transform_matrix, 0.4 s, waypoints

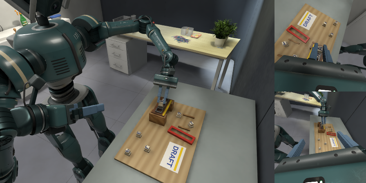R 383 -206 343, 18 88 -44, 93 -1 37, 110. L 499 132 143, 8 -68 -73, -97 -21 8, 17. Base. Camera 691 -448 675, -38 69 -61, 89 46 -4
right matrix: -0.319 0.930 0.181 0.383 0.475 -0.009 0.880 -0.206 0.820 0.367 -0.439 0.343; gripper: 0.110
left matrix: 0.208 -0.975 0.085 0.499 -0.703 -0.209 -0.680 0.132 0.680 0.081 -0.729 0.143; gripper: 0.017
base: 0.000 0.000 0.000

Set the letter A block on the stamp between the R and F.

right matrix: -0.319 0.930 0.181 0.383 0.475 -0.008 0.880 -0.206 0.820 0.367 -0.440 0.343
left matrix: 0.063 -0.996 -0.068 0.499 -0.743 -0.001 -0.669 0.166 0.666 0.093 -0.740 0.135; gripper: 0.000
